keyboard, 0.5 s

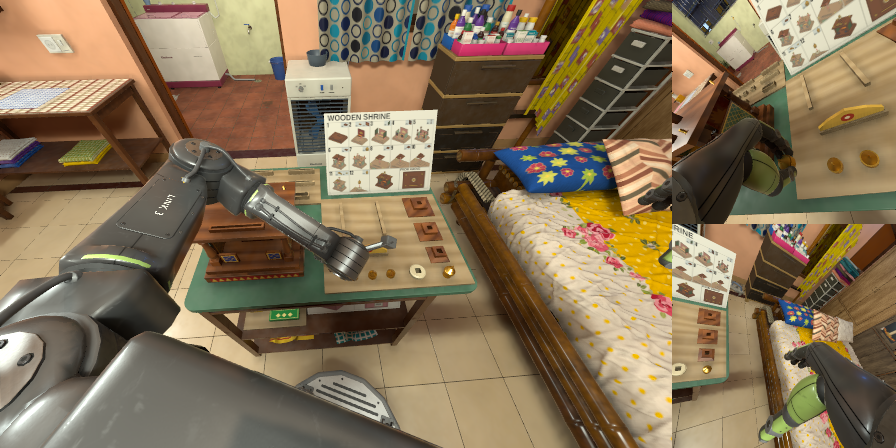R 424 235 192, 0 100 0, 55 0 84, 96, tips 15 -12 123, 21 106 124, 4 106 125, -13 107 122, -28 104 102. L -3 557 326, 1 100 1, 36 0 -93, 14, tips 17 -32 124, 23 -60 125, 6 -63 125, -10 -40 60, -21 -39 54. Base. Head 18 50. Camera 1417, 0 77 64, 100 0 0

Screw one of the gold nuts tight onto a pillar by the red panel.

L> a18 r90 w24 q22 x14 thumb -3 14 8 index 1 -8 4 middle 0 -7 5 ring 0 -1 -3 little -1 -1 -2
